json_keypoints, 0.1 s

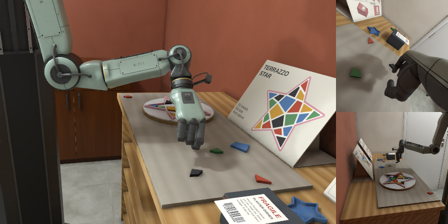R 475 235 58, -1 1 -100, 79 -62 -1, 15, tips 22 32 129, 23 80 131, 8 53 89, -13 48 79. Base. Camera 854 -369 409, -58 74 -34, 77 63 7
{"arm": {"points": [476.2, 233.5, 178.2, 461.8, 245.6, 58.5, 489.2, 224.2, 58.1], "thumb": [22.4, 32.3, 129.1], "index": [23.1, 79.7, 131.0], "middle": [8.3, 52.7, 89.3], "ring": [-13.2, 48.3, 79.3]}, "base": [0.0, 0.0, 0.000]}

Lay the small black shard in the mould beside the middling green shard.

{"arm": {"points": [509.2, 200.1, 168.2, 497.7, 212.1, 48.0, 521.7, 186.7, 48.3], "thumb": [22.5, 32.1, 129.1], "middle": [8.3, 52.7, 89.4], "ring": [-13.2, 48.8, 78.7]}}
